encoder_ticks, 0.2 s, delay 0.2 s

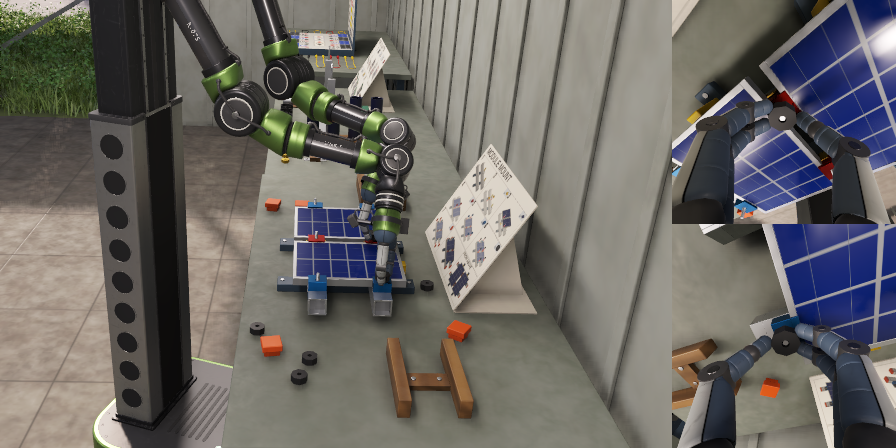R joints -11 22 58 -40 -85 -80, 586 -192 102, 0 0 -100, -13 99 0, 25, tips 0 -22 146, 12 21 147, -12 20 147. L joints -18 17 66 40 -87 82, 511 9 103, 0 0 -100, -38 -93 0, 25, tips 0 22 146, 12 -21 146, -12 -21 147. Torso joints 837. Base. Camera 888 -1573 845, -26 87 -41, 95 31 5
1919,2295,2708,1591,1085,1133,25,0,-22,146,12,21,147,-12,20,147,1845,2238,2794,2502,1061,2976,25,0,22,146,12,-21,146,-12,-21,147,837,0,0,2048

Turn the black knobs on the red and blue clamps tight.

1947,2411,2522,1741,884,1560,7,0,1,135,12,0,140,-12,2,140,1821,2335,2646,2383,855,2598,7,0,4,139,12,-8,142,-12,-7,142,837,0,0,2048
